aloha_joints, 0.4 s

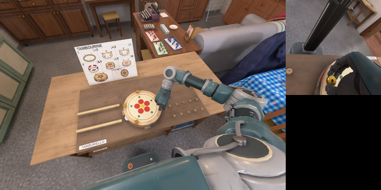R joints 39 56 -57 95 97 -93 -109, 382 -227 108, 1 0 -100, -78 63 -1, 17, tips 15 31 124, 24 62 125, 6 63 125, -10 43 56, -22 42 51. Torso joints 816. Base. Camera 120 -24 723, 52 -14 -84, -27 -96 0
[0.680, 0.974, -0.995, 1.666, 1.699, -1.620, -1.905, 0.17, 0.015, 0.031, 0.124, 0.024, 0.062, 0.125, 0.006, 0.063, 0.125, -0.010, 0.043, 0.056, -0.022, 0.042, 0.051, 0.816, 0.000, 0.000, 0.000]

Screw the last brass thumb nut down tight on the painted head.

[0.709, 0.862, -1.106, 1.789, 1.576, -1.773, -2.036, 0.01, 0.016, 0.048, 0.119, 0.023, 0.055, 0.123, 0.006, 0.054, 0.121, -0.011, 0.043, 0.056, -0.021, 0.042, 0.051, 0.815, 0.000, 0.000, 0.000]
